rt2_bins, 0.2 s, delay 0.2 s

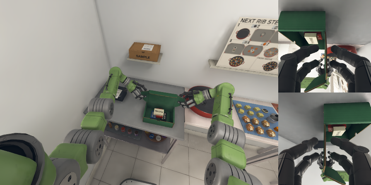R 647 -189 150, 5 78 -62, -100 7 0, 24, tips 19 -20 147, 18 20 147, -18 20 147, -18 -20 147. L 661 76 150, -5 -78 -63, 100 -8 1, 23, tips 18 20 146, 18 -20 147, -18 -20 147, -18 20 146. Base. Camera 116 14 748, 68 12 -72, 18 -98 0

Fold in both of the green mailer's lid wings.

0 128 128 128 128 128 128 224 128 132 128 128 124 128 128 124 128 128 133 128 128 128 128 128 128 128 224 128 125 128 128 131 128 128 133 128 128 123 128 128 128 128
